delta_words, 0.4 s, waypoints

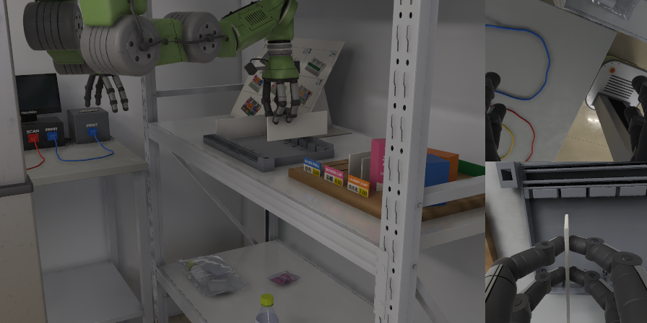R 90 259 1326, 3 100 -5, -46 6 88, 0, tips 18 -5 145, 18 8 145, -18 8 145, -18 -5 145. L -414 278 1660, 0 100 0, 72 0 -69, 126, tips 18 74 147, 18 -74 147, -18 -74 147, -18 74 147. Base. Camera 359, 0 27 96, 100 1 0

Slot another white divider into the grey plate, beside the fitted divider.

R left 79 up 1 away 91 tipaway 0t500529480i500457466m500458466r500541466 L right 0 tipaway 0 B500500500
